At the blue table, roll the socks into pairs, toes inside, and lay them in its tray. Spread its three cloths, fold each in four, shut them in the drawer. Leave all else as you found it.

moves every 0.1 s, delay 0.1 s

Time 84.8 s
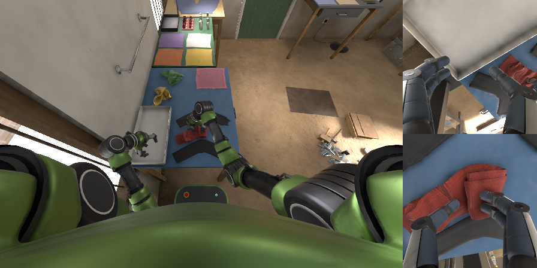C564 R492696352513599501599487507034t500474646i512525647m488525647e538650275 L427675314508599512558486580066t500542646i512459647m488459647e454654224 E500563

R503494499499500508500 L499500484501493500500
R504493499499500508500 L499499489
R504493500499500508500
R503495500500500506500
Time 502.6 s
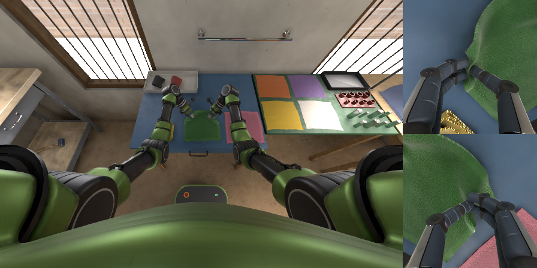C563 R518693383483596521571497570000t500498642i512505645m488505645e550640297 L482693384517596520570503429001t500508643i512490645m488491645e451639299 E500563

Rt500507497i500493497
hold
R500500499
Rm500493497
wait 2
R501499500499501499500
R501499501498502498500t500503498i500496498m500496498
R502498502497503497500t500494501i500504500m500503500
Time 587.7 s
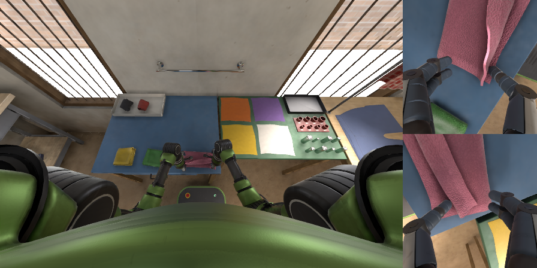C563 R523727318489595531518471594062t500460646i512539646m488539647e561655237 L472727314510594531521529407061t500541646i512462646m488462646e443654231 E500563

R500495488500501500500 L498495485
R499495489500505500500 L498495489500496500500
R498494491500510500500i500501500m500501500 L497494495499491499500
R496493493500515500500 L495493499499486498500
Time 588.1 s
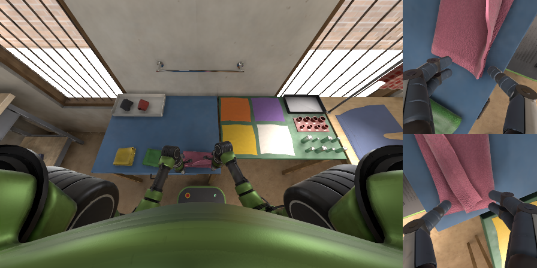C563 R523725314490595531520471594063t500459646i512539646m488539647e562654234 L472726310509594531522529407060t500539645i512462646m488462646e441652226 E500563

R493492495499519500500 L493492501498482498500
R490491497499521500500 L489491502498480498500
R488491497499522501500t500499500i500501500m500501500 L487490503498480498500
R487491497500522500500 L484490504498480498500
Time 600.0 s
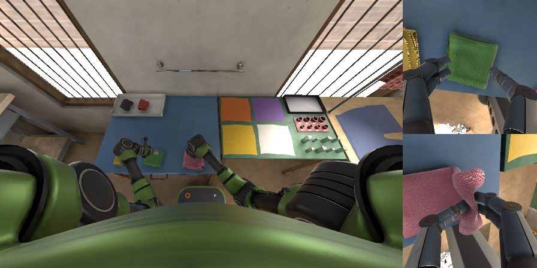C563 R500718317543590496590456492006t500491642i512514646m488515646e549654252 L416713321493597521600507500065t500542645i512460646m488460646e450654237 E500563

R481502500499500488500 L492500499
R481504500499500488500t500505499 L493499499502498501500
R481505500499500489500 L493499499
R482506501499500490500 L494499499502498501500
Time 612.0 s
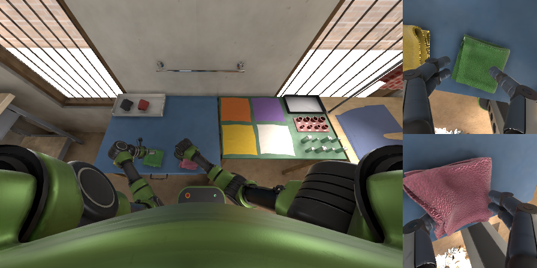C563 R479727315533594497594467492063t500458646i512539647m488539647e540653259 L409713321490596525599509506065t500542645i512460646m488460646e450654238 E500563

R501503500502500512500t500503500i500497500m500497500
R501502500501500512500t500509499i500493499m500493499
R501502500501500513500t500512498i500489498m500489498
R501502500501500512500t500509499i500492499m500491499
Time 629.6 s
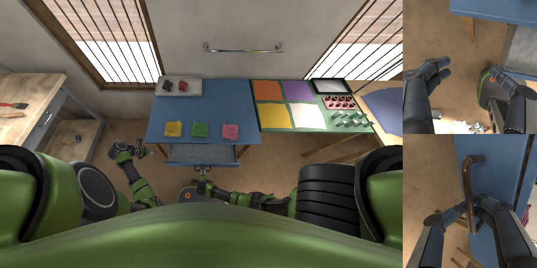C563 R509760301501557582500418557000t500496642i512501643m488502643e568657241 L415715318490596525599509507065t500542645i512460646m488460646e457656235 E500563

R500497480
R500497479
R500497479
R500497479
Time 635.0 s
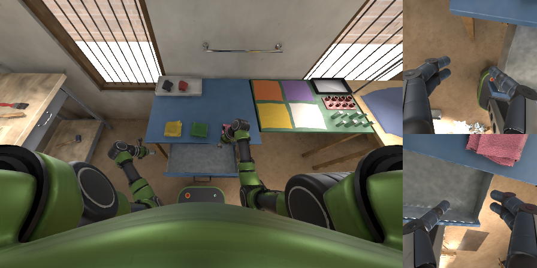C563 R543710343515599505595485529068t500457645i512542646m488542646e553653257 L408711328490596526600509505065t500542645i512460646m488460646e448653244 E500563

R514505537499512505500i500502500
R513506536499511504500t500499500
R512507535500511504500t500499500m500501500
R510507534500511504500i500501500
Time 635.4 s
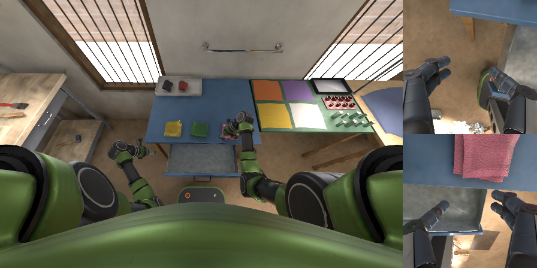C563 R547712356510600502598490515071t500455645i512544646m488543646e554651270 L408711328490596526600509505065t500542645i512460646m488460646e448653244 E500563

R509508533500510504500t500498500i500501500m500502500
R509508532500509504500
R508509530500509504500i500502500
R507509529500509504500
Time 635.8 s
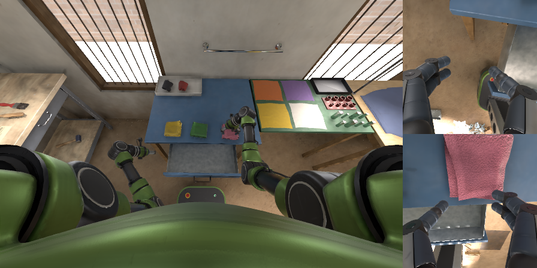C563 R550715368505600500600495503074t500454645i512544646m488545646e556648281 L408711328490596526600509505065t500542645i512460646m488460646e448653244 E500563

R506509526500508503500i500501500
R504505517
hold
R501500501
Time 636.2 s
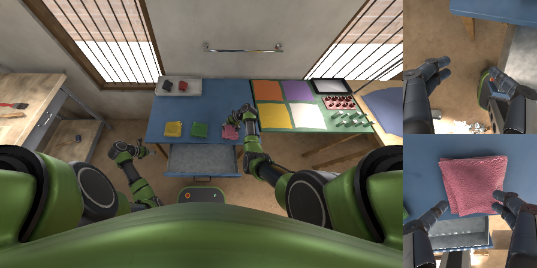C563 R552718376501600499600499494075t500454645i512545646m488545646e558644291 L408711327490596525600509505065t500542645i512460646m488460646e448653244 E500563

hold
hold
R504503500t500501500i500499500
R508506501m500499500
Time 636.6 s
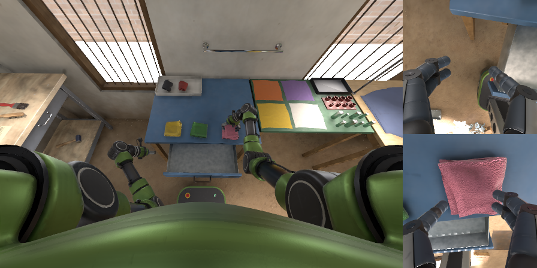C563 R553718376501600500600499494075t500454645i512545646m488545646e558644291 L408711328490596526600509505065t500542645i512460646m488460646e448653244 E500563

R511510502t500505500i500496500m500496500
R511512502t500501500i500499500m500499500
R508514500t500505500i500496500m500496500
R505515499t500499500i500500501m500500501
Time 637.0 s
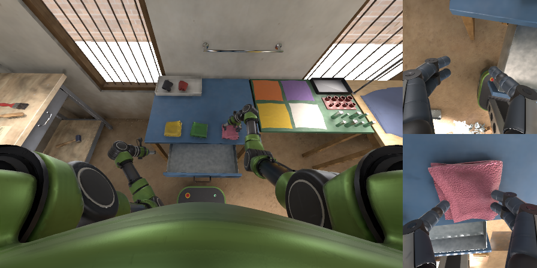C563 R556722377501600500600499494070t500456645i512543646m488543646e560642293 L408711328490596525600509505065t500542645i512460646m488460646e448653244 E500563

R502515499t500499500m500501500
R501514499i500501500m500501500
R500509499
R500505499
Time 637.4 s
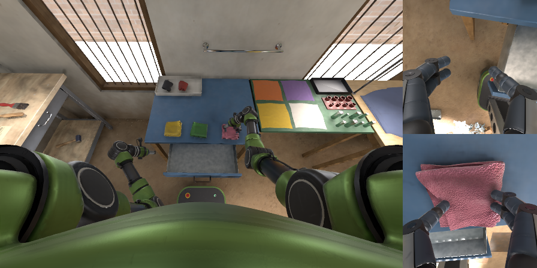C563 R557727377501600500600499494070t500456645i512543647m488543647e560641296 L408711328490596526600509505065t500542645i512460646m488460646e448653244 E500563

hold
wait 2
Rt500503500i500498500m500498500
Rt500509500i500494500m500494500
R500502499t500514498i500490499m500490499
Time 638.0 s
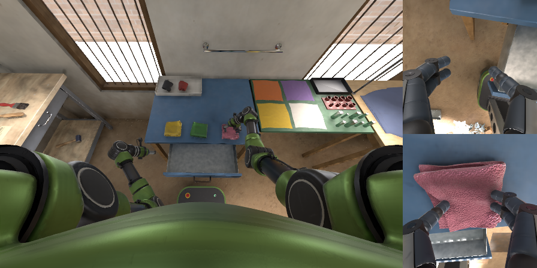C563 R557728377501600500600499494068t500457645i512542646m488542646e561641296 L408711328490596526600509505065t500542645i512460646m488460646e448653244 E500563

Rt500515498i500488499m500488499
Rt500513498i500488499m500488499
R500502499t500511498i500489499m500489499
Rt500508499m500492499
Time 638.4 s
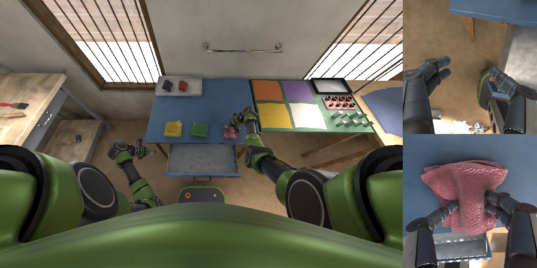C563 R557728377501600500600499494042t500472643i512531645m488530645e561641296 L408711328490596526600509505065t500542645i512460646m488460646e448653244 E500563

Rt500505500i500494500m500495500
Rt500501501i500497501
Rm500499501
Rt500499501i500499501
Rt500499501
hold
Rt500499501
hold
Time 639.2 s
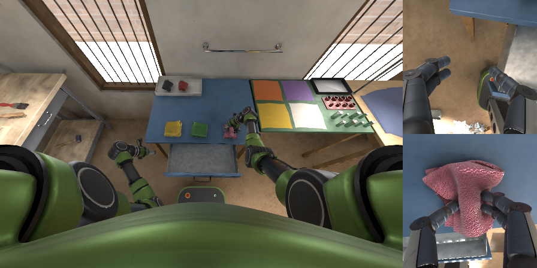C563 R557728377501600500600499494033t500475644i512526646m488525646e561641297 L408711328490596526600509505065t500542645i512460646m488460646e448653244 E500563

hold
Ri500500501m500500501
Rt500502500i500497500m500497500
Rt500507499i500494499m500494499
Rt500511497i500490498m500490498
Rt500511497
Rt500510497i500491498m500491498
R500501498i500492498m500492498
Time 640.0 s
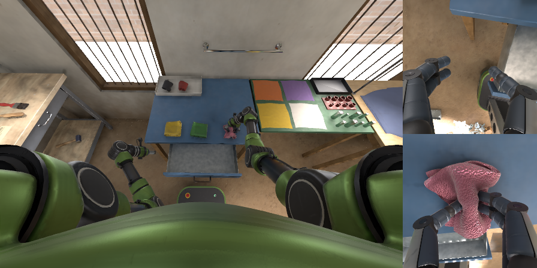C563 R563732371501600500600499496021t500482643i512520646m488520645e568644290 L415715318490596525599509507065t500542645i512460646m488460646e457656235 E500563

Rt500508498i500492498
hold
Rm500493498
Rt500508498
Rm500492498
R500498498i500492498
R500494498
R500490498
R500487498t500508497m500492498
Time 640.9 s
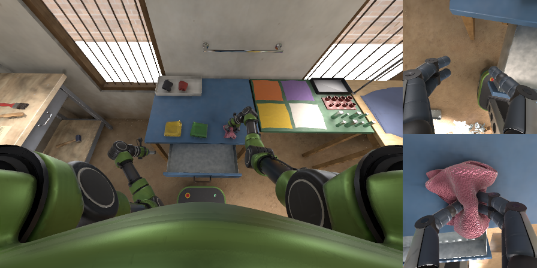C563 R557727377501600500600499494018t500483643i512518645m488518645e561641296 L408711328490596525600509505065t500542645i512460646m488460646e448653244 E500563

R499485496i500492498
R499484495m500492498
R498485493t500508498
R497486491
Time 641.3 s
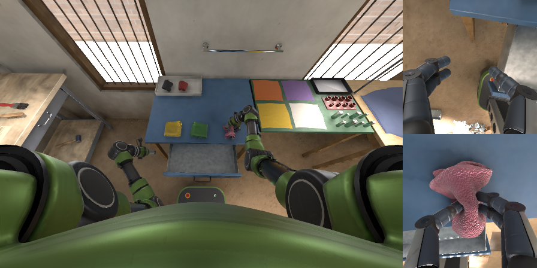C563 R557723376501600500600499494017t500484643i512517646m488518646e560643293 L408711327490596525600509505065t500542645i512460646m488460646e448653244 E500563

R497488490t500509498
R497489490t500509497i500492498m500492498
R497492491t500509497
Ri500491497m500491497
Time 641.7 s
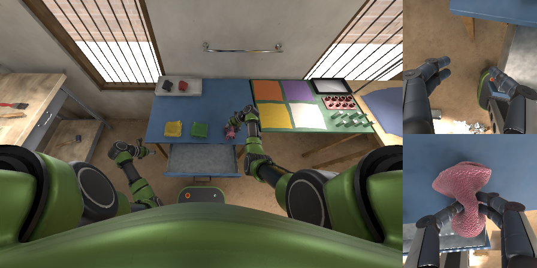C563 R556718373501600500600499494017t500484644i512518646m488518646e559645289 L408711327490596525600509505065t500542645i512460646m488460646e448653244 E500563

Rt500510497m500490497
hold
hold
Rt500510496i500491497
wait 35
R498496492
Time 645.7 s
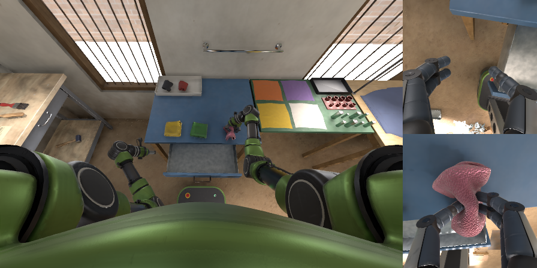C563 R555717372501600500600499494016t500484644i512517646m488517646e559645287 L408711328490596525600509505065t500542645i512460646m488460646e448653244 E500563

R496494485
R494492478
R493492474
R492492472500499500500
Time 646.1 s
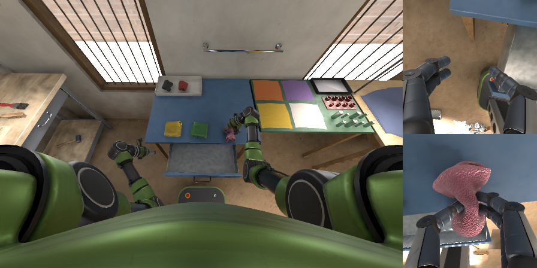C563 R554716367501600500600499494016t500484644i512517646m488517646e558647282 L408711327490596525600509505065t500542645i512460646m488460646e448653244 E500563

R490494471
R489496470
R488498468500499500500
R487499466
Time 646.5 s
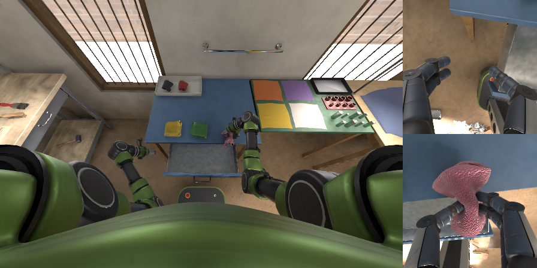C563 R550714357502600500600498495016t500484644i512517646m488517646e556651272 L408711328490596525600509505065t500542645i512460646m488460646e448653244 E500563

R486501464
R485504463499499500500
R484506463
R484508464500499500500
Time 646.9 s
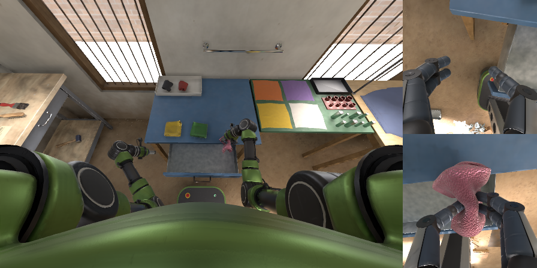C563 R545715345502600500600498496016t500484644i512517646m488517646e554653260 L408711328490596526600509505065t500542645i512460646m488460646e448653244 E500563

R484509466
R485512469
R486515472500499501500
R487521474
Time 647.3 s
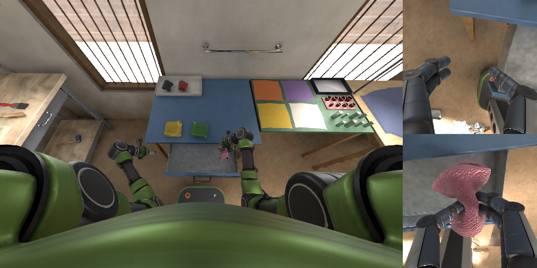C563 R539718334502600500600498497016t500484644i512517646m488517646e553653249 L408711328490596525600509505065t500542645i512460646m488460646e448653244 E500563

R489526476
R491530481
R494532486500500500500
R497532491
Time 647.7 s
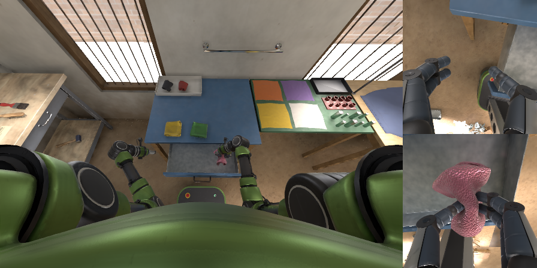C563 R536728327501600500600499498016t500484644i512517646m488517646e553653242 L408711328490596525600509505065t500542645i512460646m488460646e448653244 E500563

R498531495
R499528497
R500527498
R500525499
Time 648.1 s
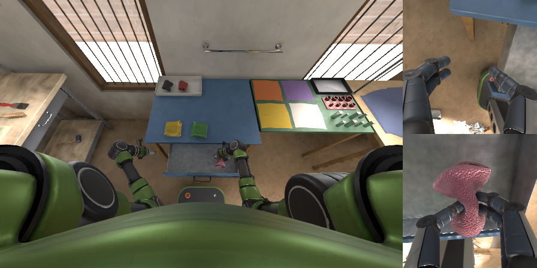C563 R535738325502600500600498497016t500484644i512517646m488517646e553653243 L408711328490596525600509505065t500542645i512460646m488460646e448653244 E500563

R501523499
R500515499
R500507499
hold
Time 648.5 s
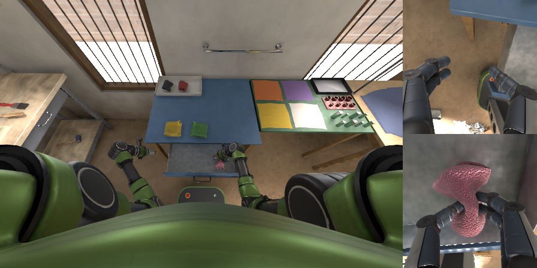C563 R535746325501600500600499497016t500484644i512517646m488517646e553653246 L408711328490596525600509505065t500542645i512460646m488460646e448653244 E500563

hold
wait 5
R502502499
R503504499
R504506499
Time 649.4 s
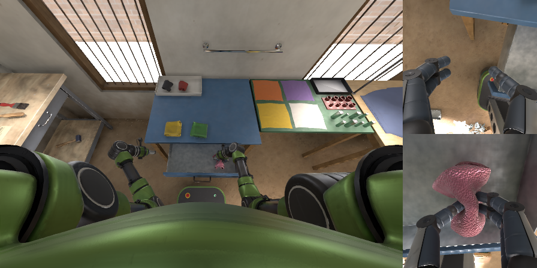C563 R535746325501600500600499497016t500484644i512517646m488517646e553653246 L408711328490596526600509505065t500542645i512460646m488460646e448653244 E500563

R504506499
R505507499
R507506499
R508506499
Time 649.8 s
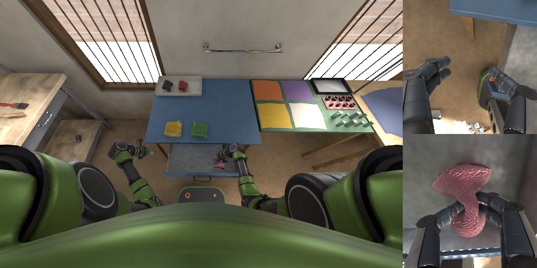C563 R537749325501600500600499497016t500484644i512517646m488517646e553653248 L408711328490596525600509505065t500542645i512460646m488460646e448653244 E500563

R509506499
R509506499
R509506499
R509506499
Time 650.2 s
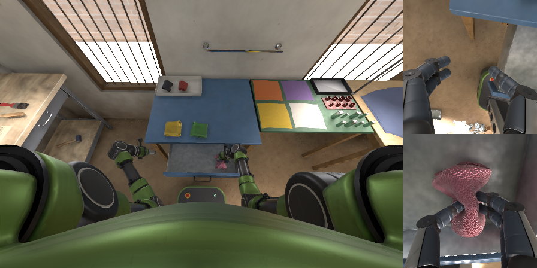C563 R540751325501600500600499497016t500484644i512517646m488517646e553653249 L408711328490596526600509505065t500542645i512460646m488460646e448653244 E500563

R508506499
R508506499
R507506499
R506505500
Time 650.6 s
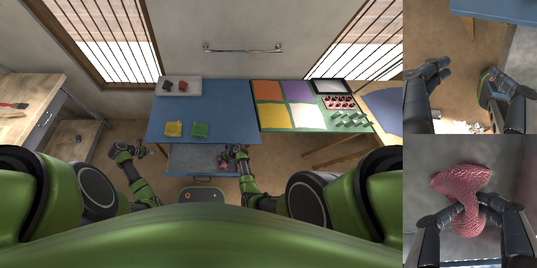C563 R542753325501600500600499497016t500485644i512517646m488517646e553653250 L408711328490596525600509505065t500542645i512460646m488460646e448653244 E500563

R505505499
R504503499
hold
hold
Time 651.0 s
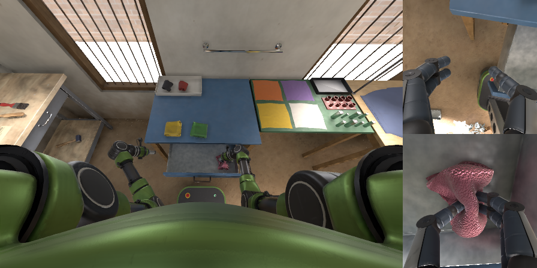C563 R544755325501600500600499497016t500485644i512517646m488517646e553653251 L408711328490596525600509505065t500542645i512460646m488460646e448653244 E500563

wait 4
R499500499
hold
hold
hold
R500502499
R500503499
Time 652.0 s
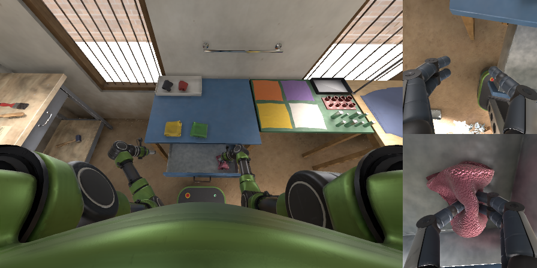C563 R544755325501600500600499497016t500485644i512517646m488517646e553653251 L408711328490596526600509505065t500542645i512460646m488460646e448653244 E500563

R500505500
R500506500
R501506499
R501506499
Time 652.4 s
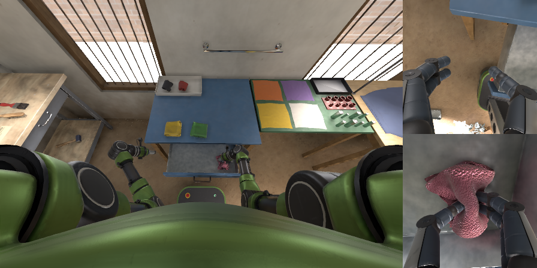C563 R551760318501600500600499500015t500485644i512517646m488517646e562657246 L415715318490596525599509507065t500542645i512460646m488460646e457657236 E500563

hold
R500505499
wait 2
R501503499500500499500t500508498i500492498
R501502499500500498500m500492498
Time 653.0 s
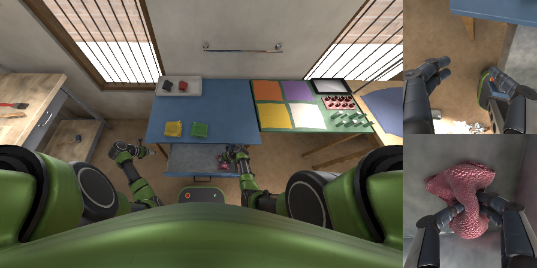C563 R551760318501600500600499500015t500485643i512517646m488517646e562657247 L415715318490596525599509507065t500542645i512460646m488460646e457657236 E500563

Rt500504499i500495499m500495498
Rt500497501i500501500m500501500
R501503499500500500500t500491501i500506500m500506500
R501503499500500501500t500492502i500505501
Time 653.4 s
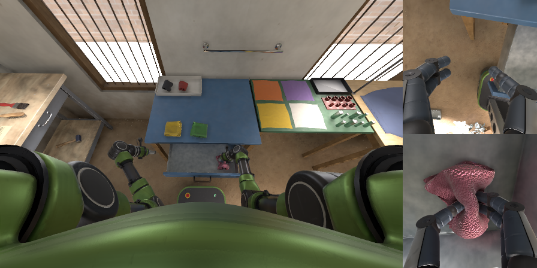C563 R551760318503600500600497500017t500484644i512518646m488518646e562657246 L415715318490596525599509507065t500542645i512460646m488460646e457657236 E500563

Rt500488502i500510501m500509500
hold
Rt500486501i500512500m500511500
Rt500488501m500508500
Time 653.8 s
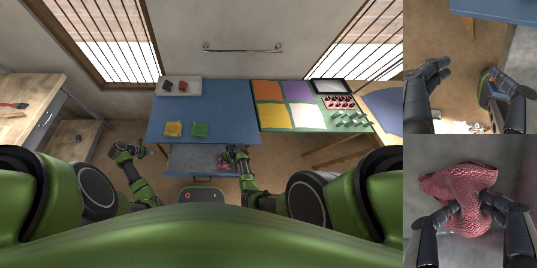C563 R551760318502600500600498500033t500475645i512525646m488526646e562657246 L415715318490596525599509507065t500542645i512460646m488460646e457657236 E500563

Rt500485500i500512500m500509500
R500503499500500500500t500486500m500504500
Rt500487500i500503500
Rt500488500i500501500m500503500
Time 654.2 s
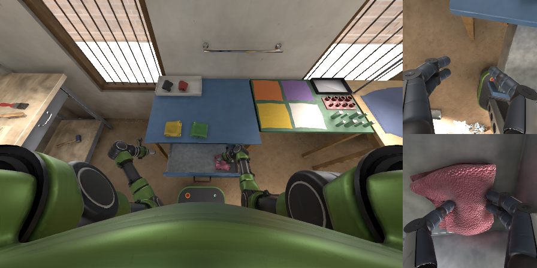C563 R544757325501600500600499497056t500463645i512537646m488535646e553653253 L408711328490596526600509505065t500542645i512460646m488460646e448653245 E500563

R500502499
hold
Rt500504501i500497500m500496500
Rt500512500i500493499m500492499
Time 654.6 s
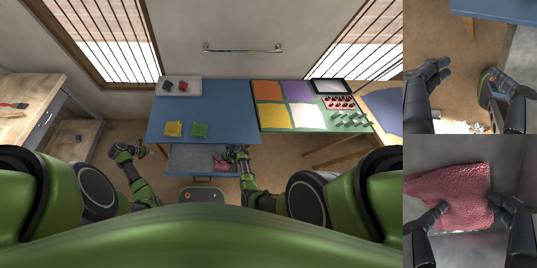C563 R544757325501600500600499497067t500454645i512538646m488537646e553653253 L408711328490596526600509505065t500542645i512460646m488460646e448653245 E500563

Rt500518499i500489499m500488499
R501502499500500499500t500517499m500490499
R501502499t500510499i500494499
Rt500505500i500495500m500495500
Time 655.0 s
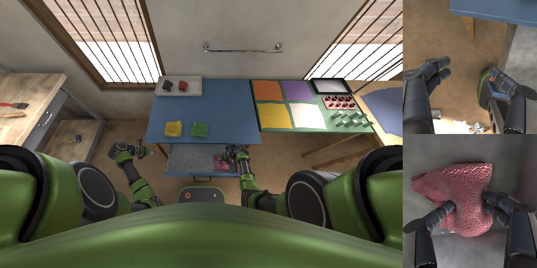C563 R551760318501600500600499500044t500467644i512529646m488528646e562657246 L415715318490596525599509507065t500542645i512460646m488460646e457657236 E500563

Ri500497500
Rt500501501i500499501m500498501
hold
Rt500500501
R499502499t500497501i500503500m500503500
R498502499i500504500m500505500
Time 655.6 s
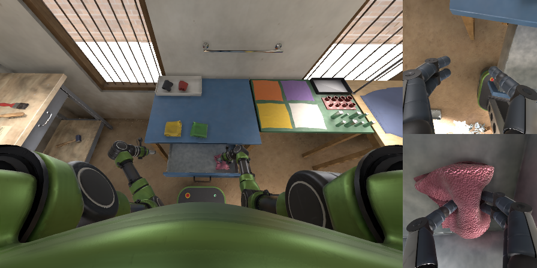C563 R551760318501600500600499500038t500470644i512526646m488525647e562657246 L415715318490596525599509507065t500542645i512460646m488460646e457657236 E500563

R497502499t500488501i500514500m500515500
R496502499t500495501i500505500m500506500
R496502499t500487501i500510500m500511500
R496502499t500491501i500503500m500503500
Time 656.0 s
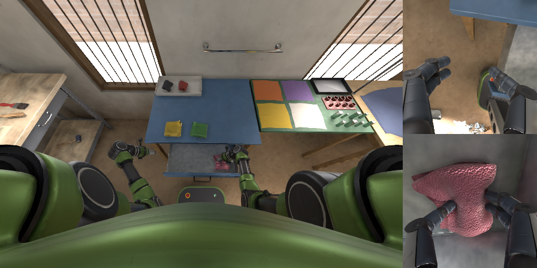C563 R543757325501600500600499497052t500466645i512535646m488535647e553653253 L408711328490596526600509505065t500542645i512460646m488460646e448653245 E500563

R496502499t500481500i500511500m500511500
R496502499t500479500i500511500m500512500
Rt500480499i500510500
Rt500486499
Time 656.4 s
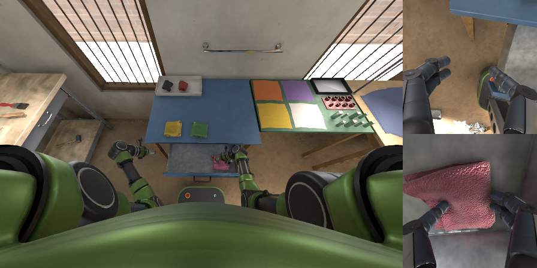C563 R541757325501600500600499497076t500451645i512544647m488544647e553653253 L408711328490596526600509505065t500542645i512460646m488460646e448653245 E500563

Rt500493499
Rt500498500
Rt500502501
Rt500505501
Rt500506501
Rt500508501
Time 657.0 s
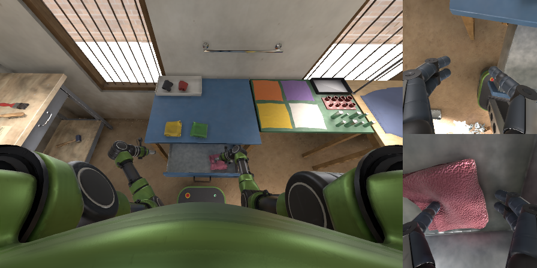C563 R541757325500600500600500497092t500440644i512549646m488549647e553653253 L408711328490596526600509505065t500542645i512460646m488460646e448653245 E500563

R501502499500500499500t500509501
Rt500509501
Rt500509501
Rt500508501
Rt500508501
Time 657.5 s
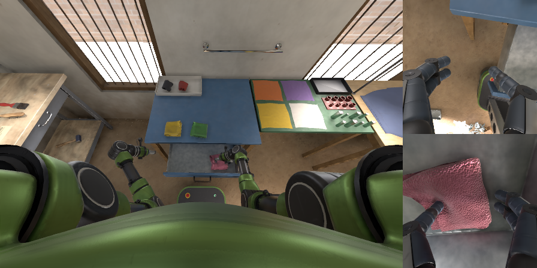C563 R548761318500600500600500500086t500446645i512549646m488549647e562657246 L415715318490596525599509507065t500542645i512460646m488460646e457657236 E500563

hold
hold
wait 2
R501498499
R501494499
